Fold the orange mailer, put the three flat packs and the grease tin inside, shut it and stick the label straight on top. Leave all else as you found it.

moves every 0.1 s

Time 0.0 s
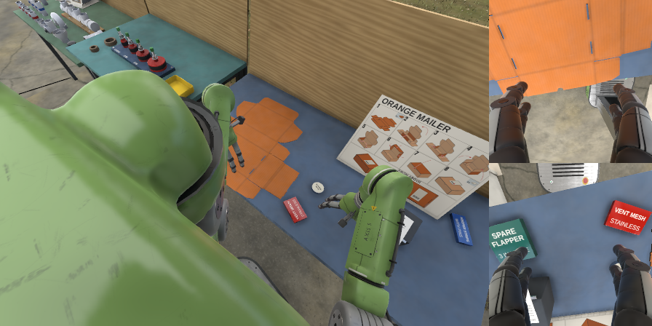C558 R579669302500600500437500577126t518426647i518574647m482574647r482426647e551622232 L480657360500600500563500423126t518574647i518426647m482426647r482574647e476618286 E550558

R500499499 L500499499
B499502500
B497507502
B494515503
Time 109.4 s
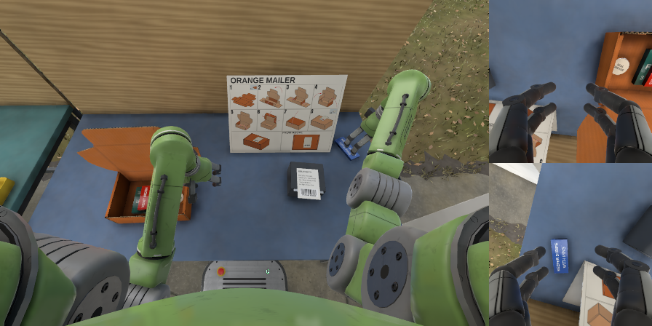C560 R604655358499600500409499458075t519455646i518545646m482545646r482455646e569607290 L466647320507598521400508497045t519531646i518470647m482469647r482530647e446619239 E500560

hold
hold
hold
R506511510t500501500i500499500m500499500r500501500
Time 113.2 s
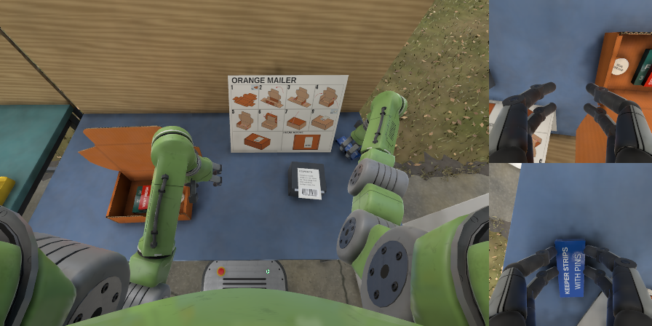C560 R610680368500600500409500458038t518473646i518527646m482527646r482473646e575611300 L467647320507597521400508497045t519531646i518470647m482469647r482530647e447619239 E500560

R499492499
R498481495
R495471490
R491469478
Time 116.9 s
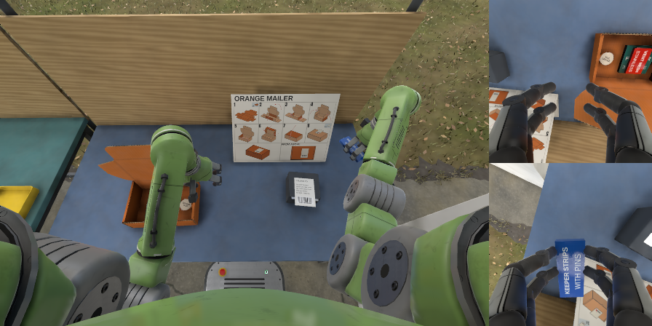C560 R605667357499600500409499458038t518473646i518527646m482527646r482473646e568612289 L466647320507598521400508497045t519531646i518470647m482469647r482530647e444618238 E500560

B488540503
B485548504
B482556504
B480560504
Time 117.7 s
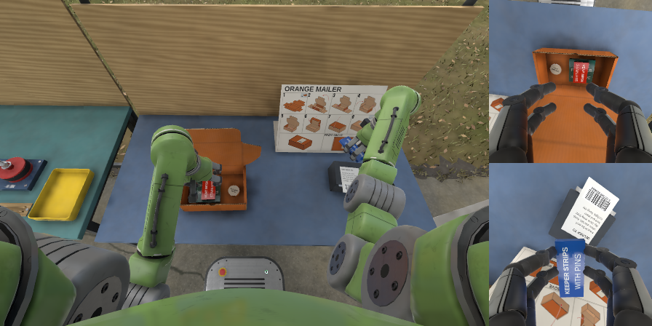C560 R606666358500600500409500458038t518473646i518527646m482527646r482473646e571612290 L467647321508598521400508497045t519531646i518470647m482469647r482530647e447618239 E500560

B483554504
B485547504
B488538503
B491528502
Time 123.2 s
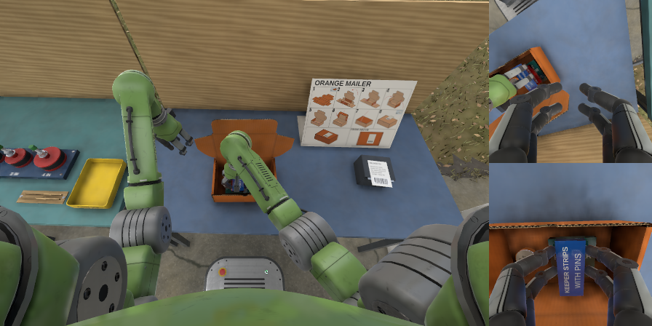C560 R492684335500600500400500499044t519471646i518530646m482530647r482470646e533619269 L443642349510599510411504546026t518521646i518479647m482479647r482521647e446611272 E500560

R519460493500497500500t500491500i500508500m500508500r500491500
R533470496500495500500t500493501m500507500r500493500
R545477499500493500500i500504500
R551481501500492500500i500501500m500501500
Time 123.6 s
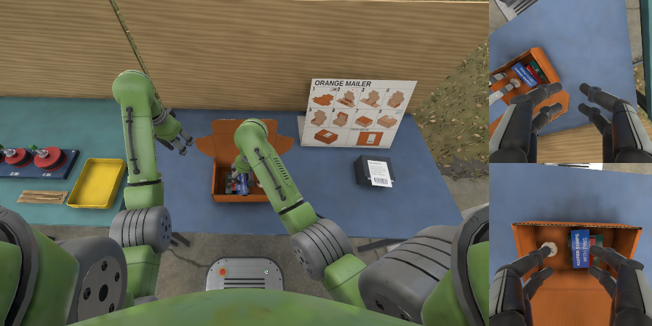C560 R505670334499600501400499492059t519463646i518537646m482537646r482463646e539615264 L444642349510599510411505546026t518521646i518479647m482479647r482521647e446611273 E500560

R551481502501492500500
R549480504501491500500
R548479506501490500500
R546477510501490500500e507497507 Le500499501
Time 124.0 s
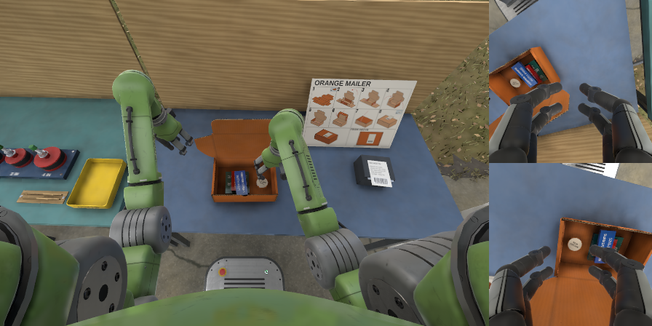C560 R525662336497600503402498479059t519462646i518537646m482537646r482463646e544614260 L443642349510599510411504546026t518521646i518479647m482479647r482521647e445611273 E500560

R543474514501489500500
R541472518501488500500
R540471520501488500500
R539470520501488500500
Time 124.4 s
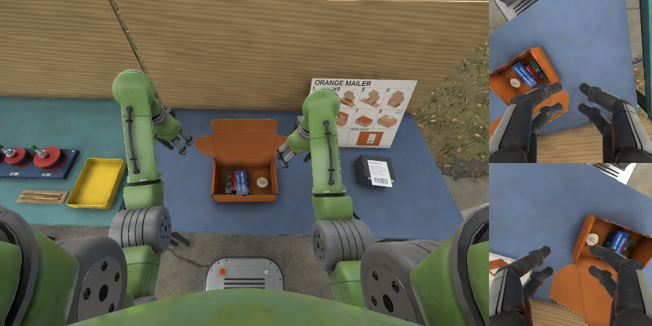C560 R543650343495600503407497463059t519462646i518537646m482537646r482463646e547610267 L443642349510599510411504546026t518521646i518479647m482479647r482521647e445610273 E500560

R536472519502489500500
R523482511501493500500
R508493503
hold
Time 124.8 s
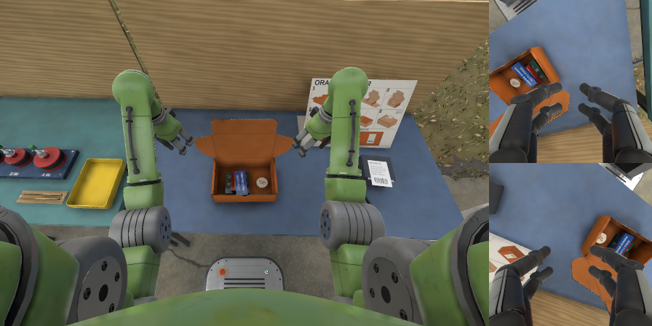C560 R553643349494600504412496453059t519462646i518537646m482537646r482463646e550605273 L443642349510599510411504546026t518521646i518479647m482479647r482521647e445610272 E500560

hold
hold
hold
R499500499
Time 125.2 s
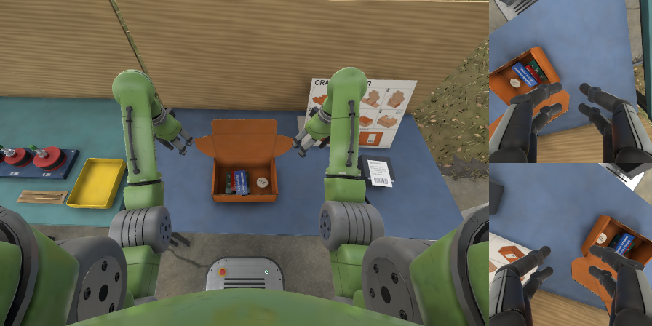C560 R553643349494600504412497453059t519462646i518537646m482537646r482463646e550605273 L443642349510599510411504546026t518521646i518479647m482479647r482521647e445610273 E500560

hold
hold
hold
R498492517502490501500t499505500i500495500m500495500r500505500 L501494518499510501500e499488520
R495487534502480502500t499511500i500489500m500489500r500511500e502495537 L504490535498521502500e499476537
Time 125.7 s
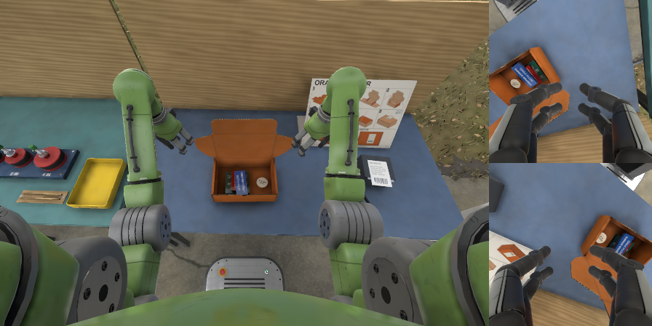C560 R552642352494600505415497448057t519464646i518536646m482536646r482464646e550605277 L444641352510599509414504551026t518521646i518479647m482479647r482521647e445609277 E500560

R490490536501473501500t500512500i500488500m500488500r500512500e500491538 L510493534498530503500e502477538
R485497526501468499500t500511500i500488500m500488500r500511500e496487525 L516499523499535503500
R479499513501462498500t500504499i500495499m500495499r500505499e492488515 L521501512499538503500
R475501503500459498500t500512496i500483495m500483495r500517495e490492511 L523502503500540503500
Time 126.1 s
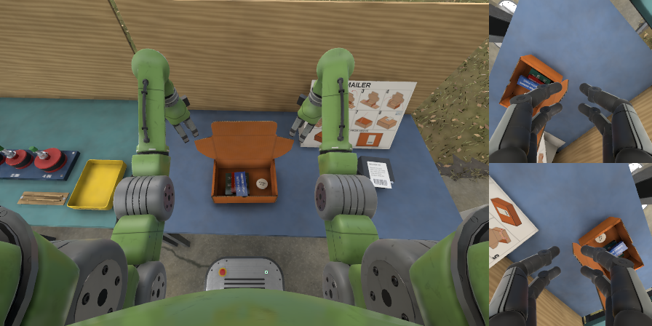C560 R546642362493600501447497415030t518477646i518523646m482523646r482476646e548601286 L450642362508600500448504586026t518521646i518479647m482479647r482521647e447604287 E500560

R475504499499459498500t500502500i500498500m500498500r500503500e489494510 L524504499500540502500
R477507500499462498500t500505499i500493498m500493498r500507498e489497509 L522506500499537502500
R484514501500474499500t500496503i500505503m500505503r500495503 L515513502499525502500
R492521501500487499500t500497501i500504502m500504502 L507521501500512501500
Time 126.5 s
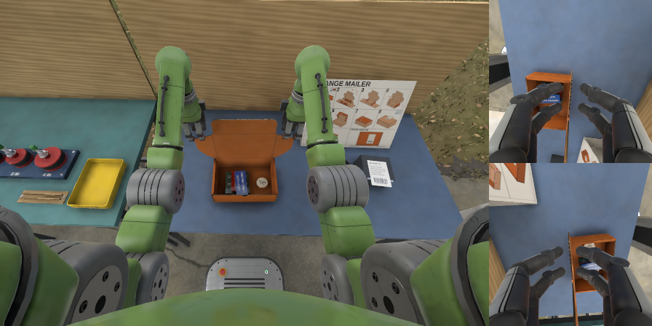C560 R537644364496600496497496400019t518482645i518516645m482517645r482483644e544599291 L458644363504600496497504600026t518521646i518479647m482479647r482521647e451605293 E500560

R498524500t500497501 L503525499
R500524498 L501524497
R500515497 L500514497
R500505497
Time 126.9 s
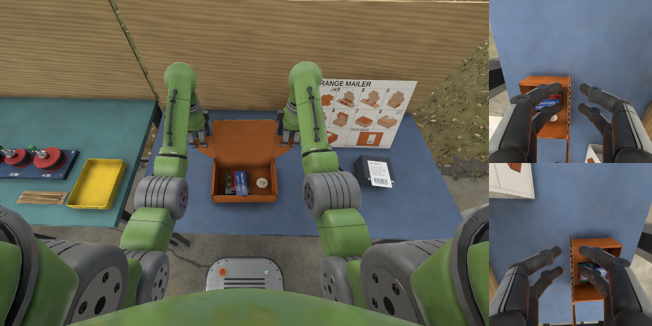C560 R536653363497600496501496400026t518479646i518520647m482521647r482480647e544605290 L459653363504600496500504600026t518521646i518479647m482479647r482521647e452613291 E500560

hold
hold
hold
hold
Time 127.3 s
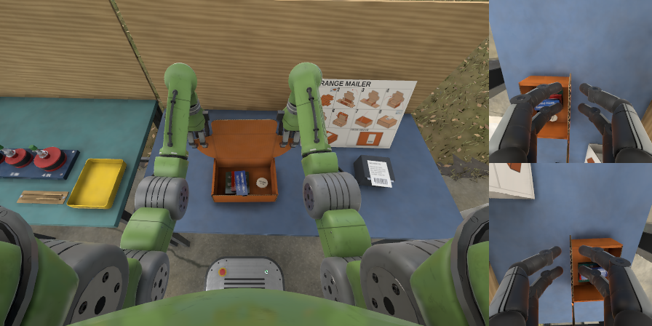C560 R536653363497600496500496400026t518479646i518520647m482521647r482480647e544606290 L459653363504600496500504600026t518521646i518479647m482479647r482521647e452613291 E500560

L499499499
L499499499
hold
hold
Rt500504500i500495500m500495500r500505500 Lt500496500i500505500m500505500r500494500
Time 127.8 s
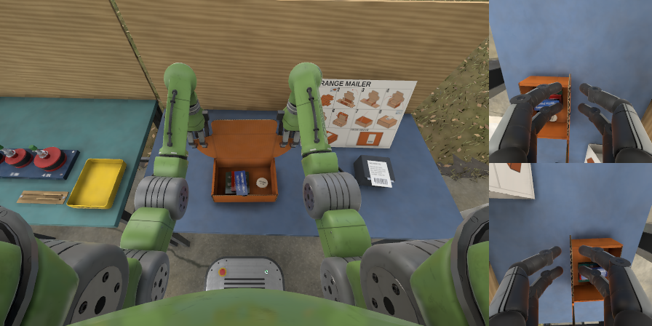C560 R536653363497600496500496400026t518479646i518520647m482521647r482480647e544606290 L459653363504600496500504600026t518521646i518479647m482479647r482521647e451613291 E500560

R500499499
Rt500504500i500495500m500495500r500505500 Lt500496500i500506500m500505500r500494500
Rt500504500i500495500m500495500r500505500 Lt500496500i500506500m500505500r500494500
Rt500504500i500495500m500495500r500505500 Lt500496500i500505500m500505500r500494500
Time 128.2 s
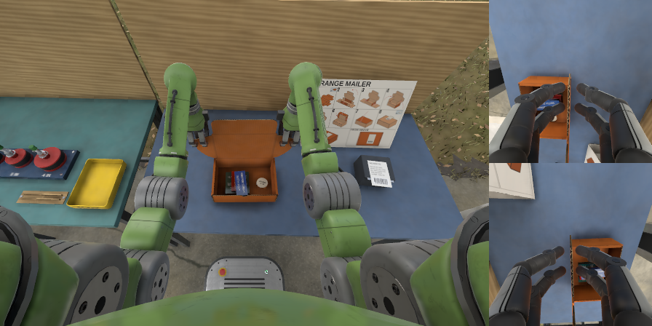C560 R536653363497600496500496400015t518484646i518515647m482515647r482485647e544606290 L459653363504600496500504600015t518516646i518485647m482485647r482514647e451613291 E500560

Rt500504500i500495500m500495500r500505500 Lt500496500i500506500m500505500r500494500
Rt500504500i500495500m500495500r500506500 Lt500496501i500506500m500505500r500494500
Rt500504500i500495500m500495500r500506500 Lt500496501i500506500m500505500r500494500
Rt500504500i500495500m500495500r500506500 Lt500495500i500506500m500505500
